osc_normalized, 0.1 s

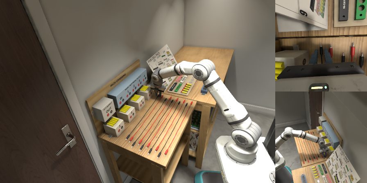R 542 -457 18, 3 -28 -96, -94 32 -12, 21. Base. Camera 454 681 821, 18 -81 -55, -98 -14 -12

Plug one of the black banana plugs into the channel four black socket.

[0.001, -0.003, -0.017, 0.000, 0.000, 0.000, 0.62, 0.000, 0.000, 0.000]
